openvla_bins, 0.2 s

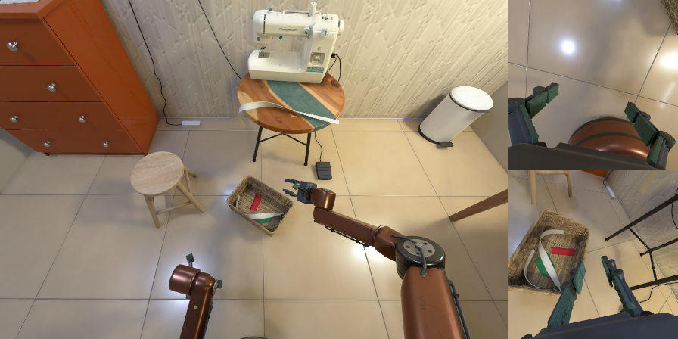R 176 87 1077, -43 -12 90, 18 -98 -4, 40. L -220 490 868, 0 54 84, 100 0 0, 138. Camera 1276, 0 -54 -84

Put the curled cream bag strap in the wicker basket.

166 80 113 153 158 129 74 128 128 128 128 128 128 255
